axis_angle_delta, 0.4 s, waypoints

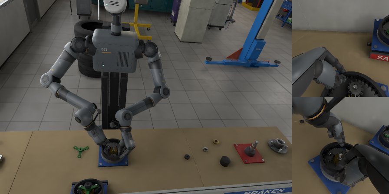R 504 -35 64, -25 37 -90, 89 45 -6, 0, tips 17 34 124, 24 52 124, 6 45 64, -14 43 56. L 599 53 65, 25 -37 -90, -75 -66 6, 0, tips 17 -37 123, 24 -54 126, 6 -45 64, -14 -43 57. Base. Camera 1276 1 1034, -77 16 -62, 10 99 13

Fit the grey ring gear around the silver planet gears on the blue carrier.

right position: -0.2 0.2 -0.4; rotation: 0.29 0.16 -0.94 1.3; thumb: 0.5 2.3 -0.9; index: -0.2 -2.1 -1.2; middle: 0.0 0.0 0.0; ring: 0.0 -0.1 0.1
left position: 0.0 -0.2 -0.2; rotation: -0.05 0.02 -1.00 1.7; thumb: 0.4 -2.2 -0.9; index: -0.2 2.5 -1.3; middle: 0.0 0.0 0.0; ring: 0.0 0.0 0.0
base: 0.0 0.0 0.0
